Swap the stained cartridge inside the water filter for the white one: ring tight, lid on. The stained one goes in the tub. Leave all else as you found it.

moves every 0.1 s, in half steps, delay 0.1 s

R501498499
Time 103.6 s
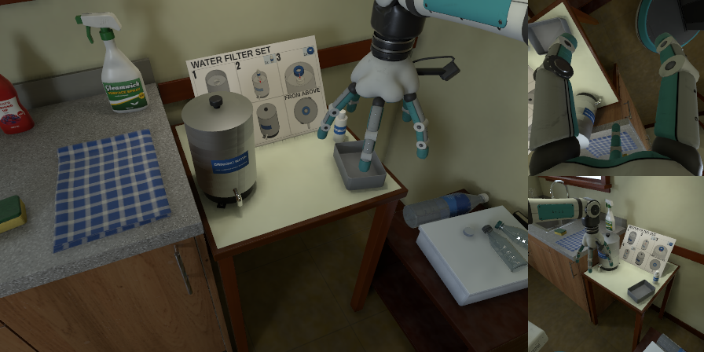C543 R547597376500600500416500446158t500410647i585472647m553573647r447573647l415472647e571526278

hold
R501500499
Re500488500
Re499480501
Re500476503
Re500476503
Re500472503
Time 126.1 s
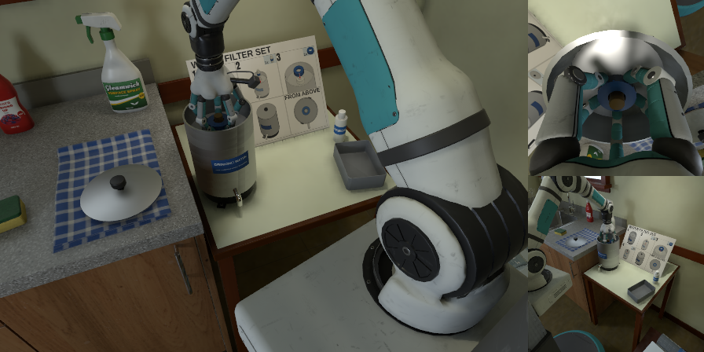C543 R469627432500600500411500454050t500467646i532488646m522526646r483528646l469492646e514510358

R500496497500394500500
R503496497500394500500m474466473r523465473l540508473
R503496497500394500500t500530484i461513475m476468476r522468476l537508476
R503496497500394500500t500514494i480506492m488484492r511484492l519504492
R501496499500394500500t500499500i500499500m501499500r501500500l500501500
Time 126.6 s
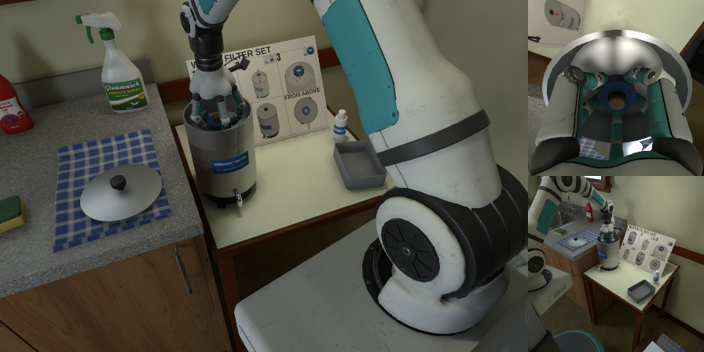C543 R469627432500600500489500401051t500467646i532488646m521527646r482527646l469491646e514510358

R503496500500418500500i500499500m501500500r501501500
R503498500499456501500i500499500r501501500l499501500
Rt500500499m500499500r501500500
R503498500500498500500t500499499i500499499m501500499r500501499l499500499
R504498499500506500500t500495499i504498499m503503499r497504499l494498499
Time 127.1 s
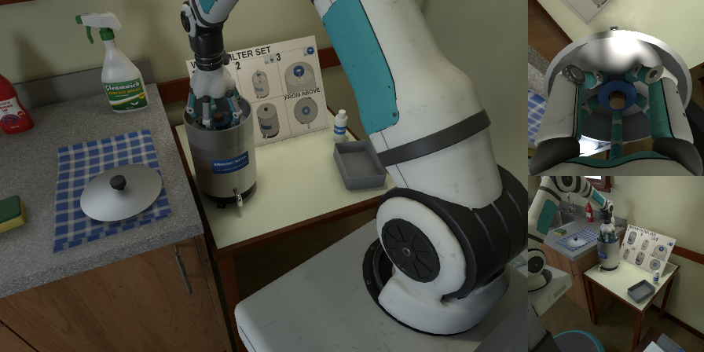C543 R469627432500600500536500407056t500464646i535488647m523529647r481530647l467491646e514510358

R503498500501518501500t500494500i505499499m503505499r495505499l493497499
R503498500501546501500t500496501i504500500m501505500r495504500l494497501
R501498499500580500500m499502501r497501501l498498501
R503498497500600500500
R501498499500606500500
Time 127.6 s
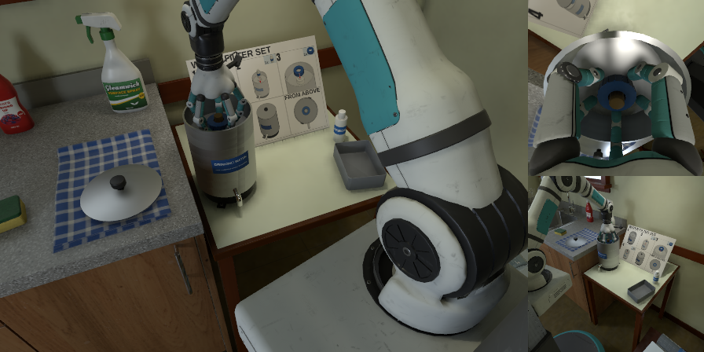C543 R469626432500600500494500400067t500459647i539487646m525533646r476534646l460488646e514510358

R503498500500606500500m499500500
R503498500500606500500
R503498497500608500500
R501498499500608500500
R501498499501608501500
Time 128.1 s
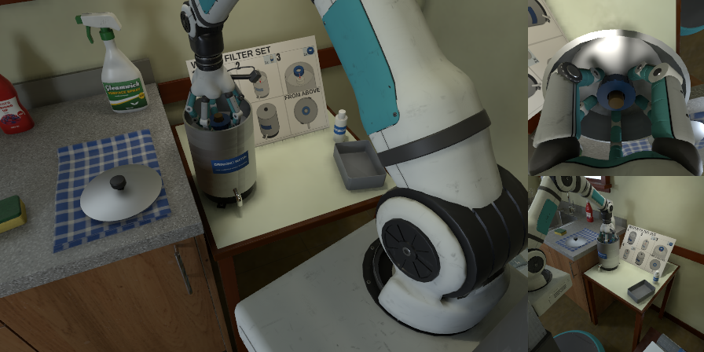C543 R469626432500600500413500450066t500459647i539487646m524533647r476533647l461488646e514510358

R503498500501606501500
R504498499499606501500
R503498500499608501500
R503498500500608500500
R501498499500606500500
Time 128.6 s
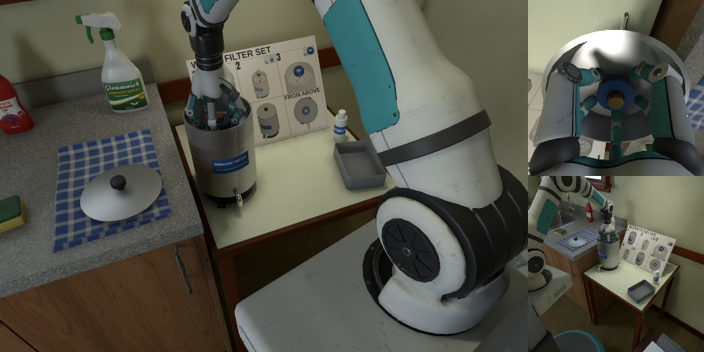C543 R469626432500600500411500545066t500459647i539487646m524533647r476533647l461488646e514510358

R501498499500606500500
R501498499501608501500
R503498500501608501500
R504498499499606501500
R504498499499606501500
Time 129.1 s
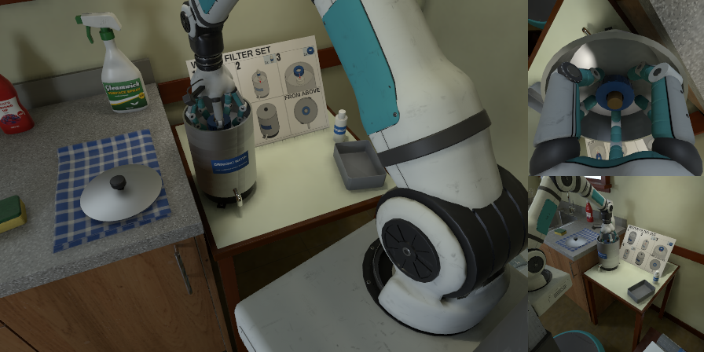C543 R469626432500600500488500599066t500459647i539487646m524533647r476533647l461488646e514510358

R501498499500608500500
R501498499500608500500
R501498499500606500500
R503498500501606501500
R503498500501606501500
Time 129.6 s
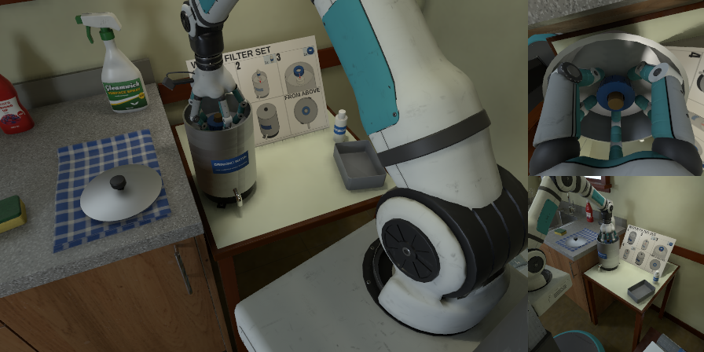C543 R469626432500600500576500565066t500459647i539487646m524533647r476533647l461488646e514510358

R504498499500608500500
R501498499500608500500
R501498499500606500500
R501498499500606500500t500503500i498501500m498498500r502497500l502500500
R503498500500608500500t500505500i496502500m497496500r503496500l504501500
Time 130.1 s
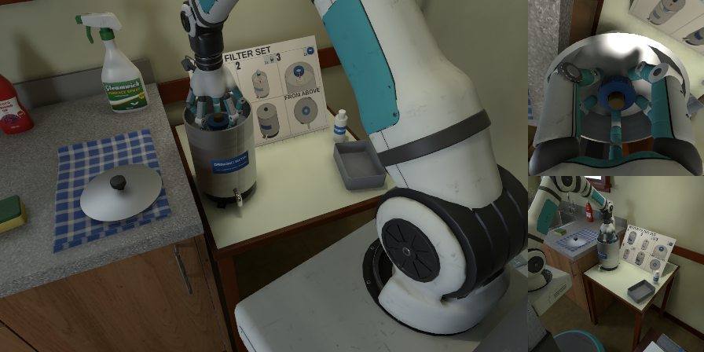C543 R469626432500600500596500472066t500459647i539487646m524533647r476533647l461488646e514510358

R503498500501596501500t500505500m497496500r503496500l504501500
R503498500501558501500t500505500i496501500m497496500r503496500l504501500
R503498497500524500500t500505500i496501500m497496500r503495500l504501500
Rt500505500i496501500m500499500r500499500l504501500
Rt500500499i496501500l504501500
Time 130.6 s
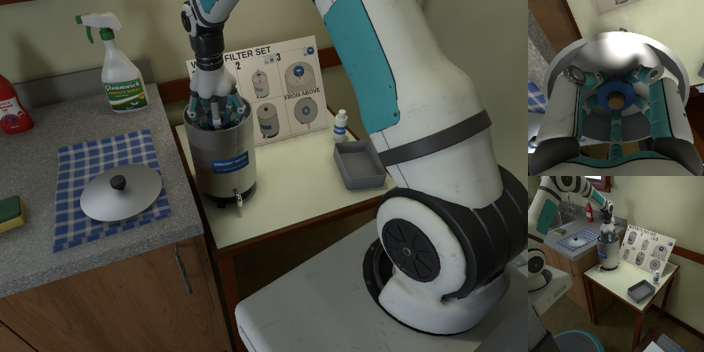C543 R469626432500600500565500424055t500466647i534489646m521529647r480529647l466489646e514510358

Rt500504498i497501499m496496498r503495498l503501499
Rt500516493i480506491m485480490r514479489l520507491
Rt500528486i466511480m476469478r523467478l534511480
Rt500533481i459513472m473464470r526463470l541514472
R501498499500494500500i460513473m473465471r525463471l540514473
R501496499500480500500t500532482i461513474m474465472
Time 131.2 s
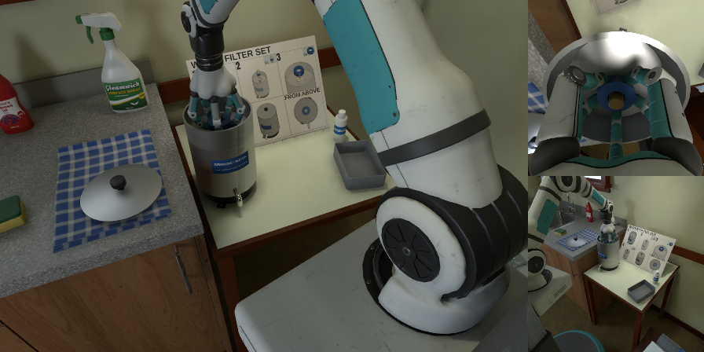C543 R469627432500600500566500425050t500468646i531490645m520527646r481528646l469489646e514510358

R501496499500458500500
R501496499500428500500
R501496499500406500500
R501496499500396500500
R501496499500394500500
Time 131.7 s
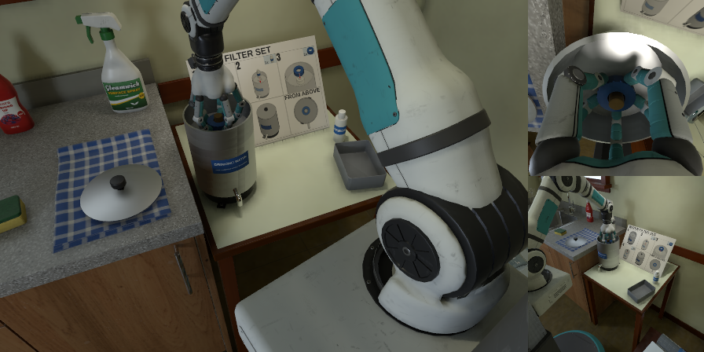C543 R469627432500600500597500474051t500468646i531490645m520527646r481528646l469489646e514510358

R501496499500392500500
R501496499500392500500
R503496500500394500500
R503496500500394500500
R503496500500394500500
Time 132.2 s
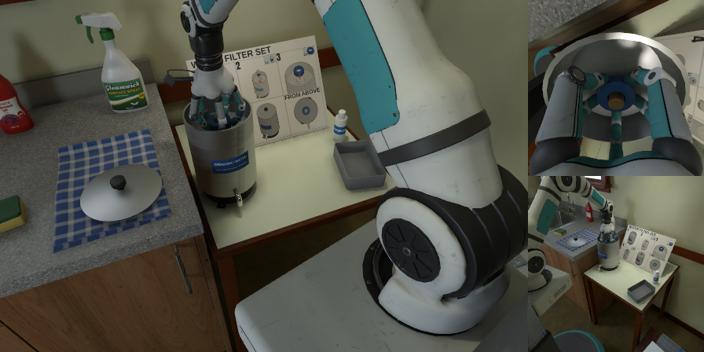C543 R469626432500600500575500566050t500468646i531490645m520527646r481528646l469489646e514510358

R503496500500394500500l539515473
R501496501500394500500
R501496501500394500500
R500496500500394500500
R500496500500394500500
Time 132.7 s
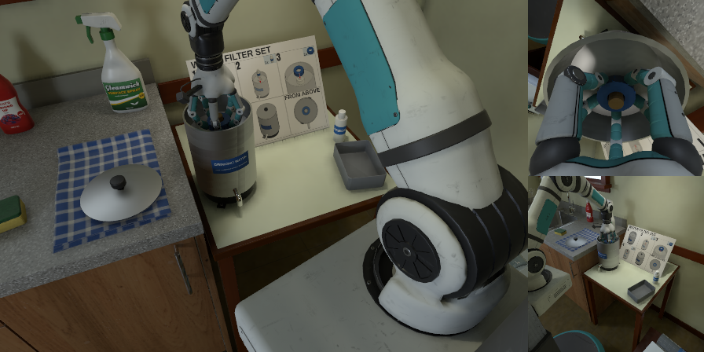C543 R469626432500600500487500599050t500468646i531490645m520527646r481528646l469489646e514510358

R500496500500394500500
R500496500500392500500
R500496500500392500500
R500496500500394500500
R500496500500394500500
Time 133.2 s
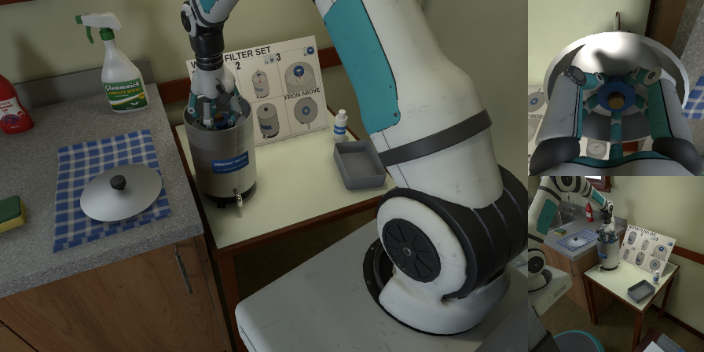C543 R469626432500600500410500544050t500468646i531490645m520527646r481528646l469489646e514510358

R500496500500394500500
R500496500500394500500
R500496500500394500500
R500496500500394500500l539516472
R499496499500394500500
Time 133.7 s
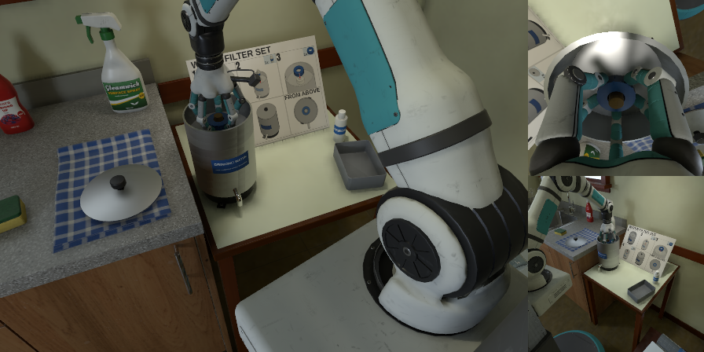C543 R469626432500600500413500451050t500468646i531490645m520527646r481528646l469489646e514510358

R499496499500394500500
R499496499500392500500
R500496497500392500500t500526487i467511481m478471480r521469479l533513480
R500496497501394501500t500510496i486504494m490488494r509487494l514506494
R500496497500396500500t500499500i500500501m500500501r500499500l500500501
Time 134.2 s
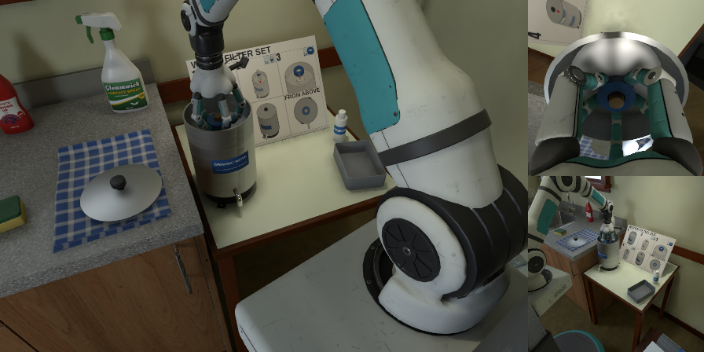C543 R469626432500600500493500400051t500468646i531490646m520527646r481528646l469490646e514510358

R501496499500426500500i501500500m500501500r499500500l499500500
R501498499500464500500
Rt500500499m500500499r500500499l500500499
Rt500498499i501499499m501501499r499501499l498500499
R501498499500510500500t500495500i504498500m503504500r497504500l495499500
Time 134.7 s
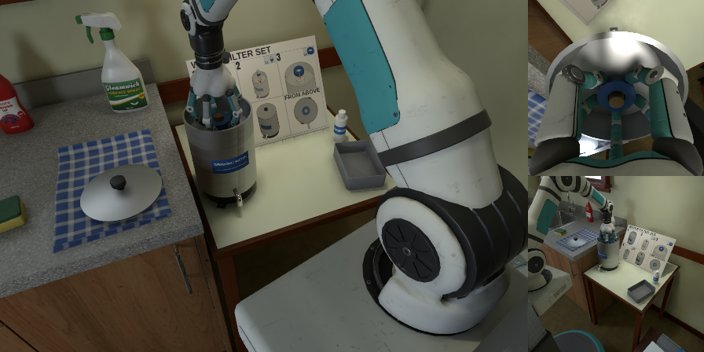C543 R469626432500600500537500407056t500465646i534489646m522529647r480530646l467488646e514510358

R501498499500522500500t500493500i506498500m503504500r496504500l494499500
R501498499501552501500t500496501l496499501
R504498499501584501500i502499500m500501500r498501500
R504498499499602501500
R503498500499606501500
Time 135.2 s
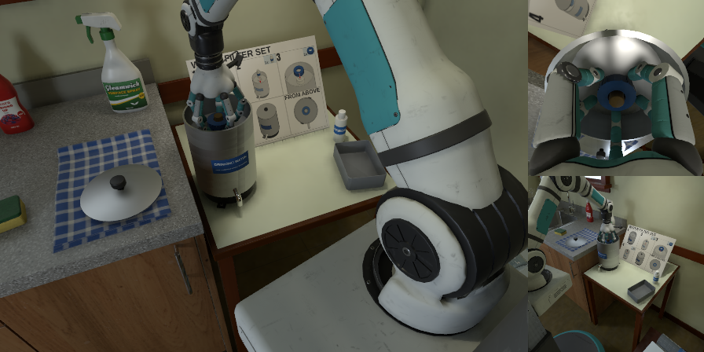C543 R469626432500600501491501400066t500459646i539487646m524533646r476534646l461487647e514509357

R501498499500608500500
R501498499500608500500
R501498499500608500500
R503498500500606500500
R503498500500606500500
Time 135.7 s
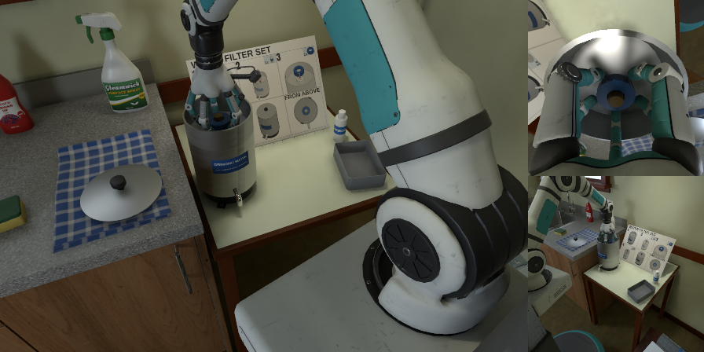C543 R469626432500600500412500453066t500459647i539487646m524533646r476534646l461487647e514510358

R503498500500608500500
R501498499500608500500
R501498499500606500500
R501498499501606501500
R504498499501606501500
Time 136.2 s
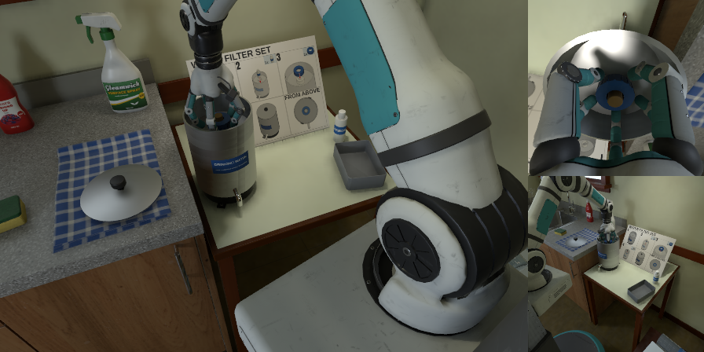C543 R469626432500600500412500548066t500459647i539487646m524533646r476534646l461487647e514510358

R504498499499608501500
R503498500499608501500
R503500500500606500500
R501498499500606500500
R501498499501608501500
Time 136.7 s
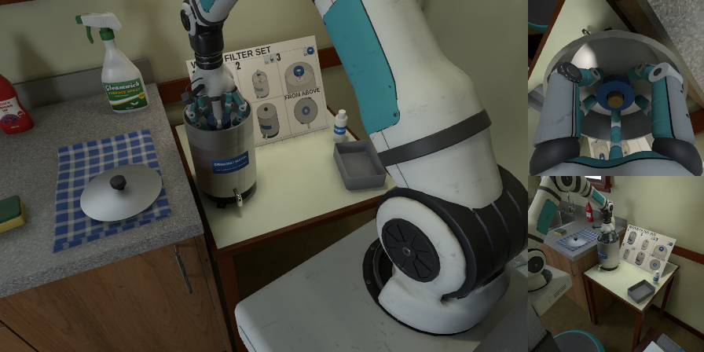C543 R469626432500600500492500600066t500459647i539487646m524533646r476534646l461487647e514510358

R501498499501608501500
R504498499500606500500
R503498500500606500500
R503498500500608500500
R501498499501608501500
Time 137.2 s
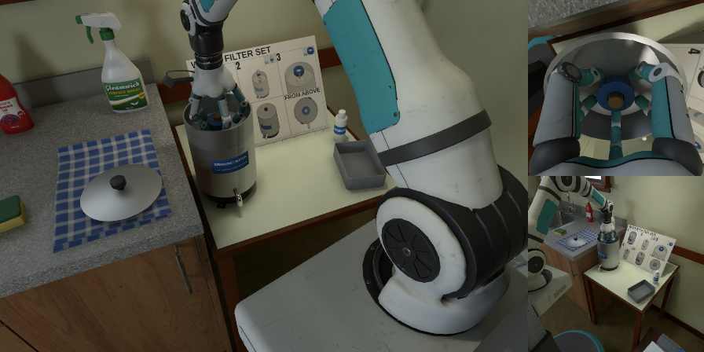C543 R469626432500600500579500562066t500459647i539487646m524533646r476534646l461487647e514510358

R501498499501606501500
R503498497500606500500
R504498499499608501500
R503498500501608501500t500503500i498501500m498497500r502498500l503501500
R503498500500606500500t500505500i496502500m497496500r503496500l505502500
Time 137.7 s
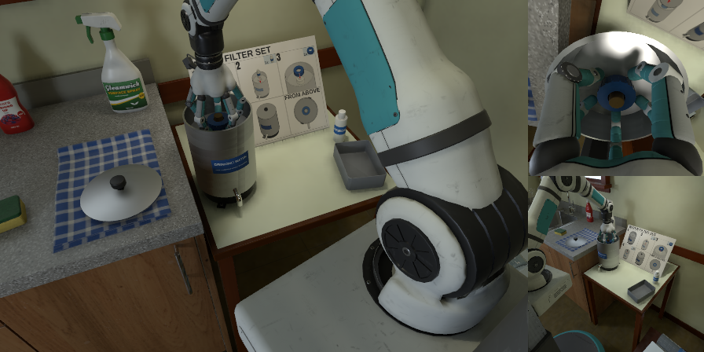C543 R469626432500600500595500468066t500459647i539487646m524533646r476534646l461487647e514510358

R501498499500588500500t500505500
R501498499500550500500t500505500i496501500m497496500r503496500l505502500
R501498499500518500500t500505500i496501500m497496500r503496500l505501500
Rt500505500m499500500l505501500
Rt500499500i496501501m500501500r499500500l501500500
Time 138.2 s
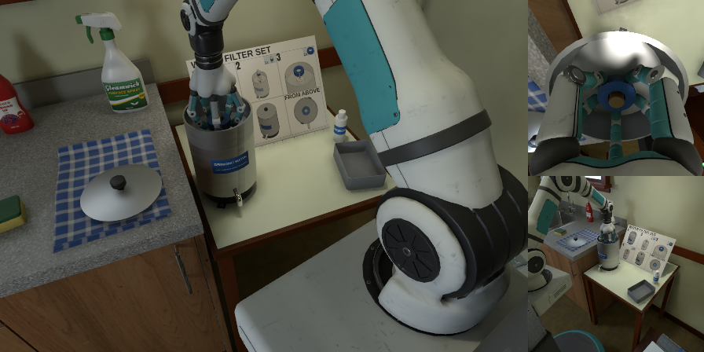C543 R469626432500600500566500425055t500466647i534489646m522529647r479529647l467490647e514510358

Rt500506498i494502498m494493497r504493497l508502497
Rt500519491i477508489m483477487r515479488l525508487
Rt500530484i464512477m475466475r524467476l538512475
Rt500532481i460513473m473464471r526464472l542513471
R503496497500494500500t500531482
R503496497500478500500
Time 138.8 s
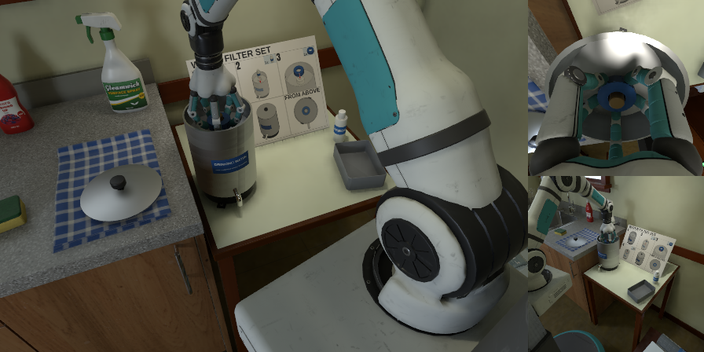C543 R469626432500600500566500425051t500468646i532490645m521527646r480527646l469490646e514510358

R503496497501452501500r526466473
R504496499501422501500l540514473
R503496500500402500500
R503496500500394500500
R503496500500394500500
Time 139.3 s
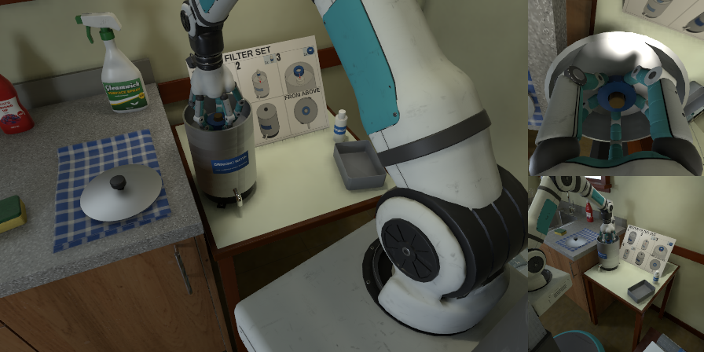C543 R469626432500600500598500478051t500468646i532490645m521527646r480527646l469490646e514510358

R503496500500394500500
R503496500500394500500
R503496500500394500500
R501496501500394500500
R501496501500392500500
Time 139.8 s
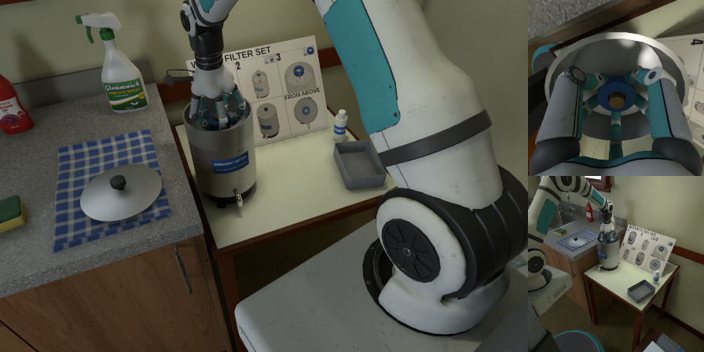C543 R469626432500600500573500569051t500468646i531490645m521527646r480527646l469490646e514510358

R501496501500392500500
R501496501500394500500
R501496501500394500500
R501496501500394500500
R499496501500394500500
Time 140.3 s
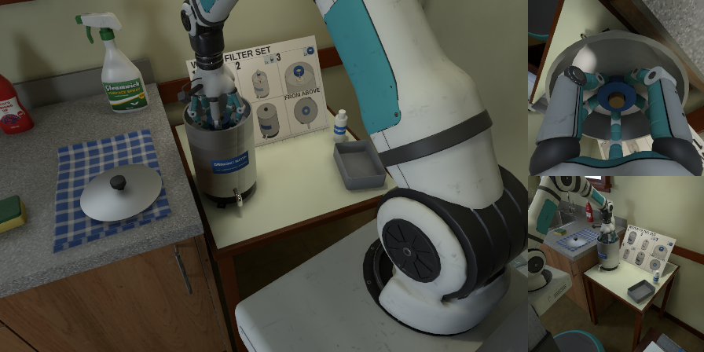C543 R469626432500600500483500599051t500468646i531490645m521527646r480527646l469490646e515510358

R499496501500394500500
R499496501500394500500
R500496500500394500500m472466472r527467473
R500496500500394500500
R499496499500394500500
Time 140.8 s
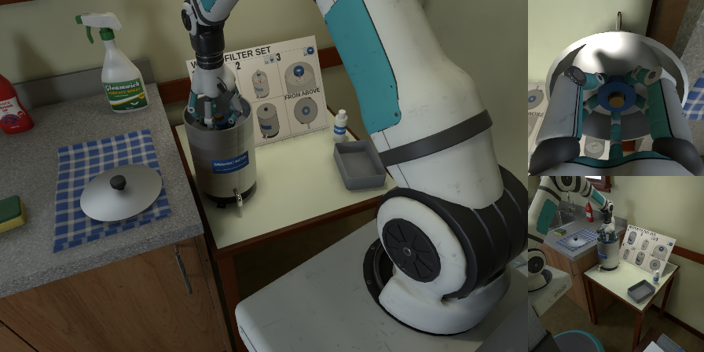C543 R469626432500600500409500541051t500468646i531490645m521527646r480527646l469490646e515510358

R499496499500392500500
R499496499500392500500
R499496499500394500500
R499496499500394500500
R500496497500394500500
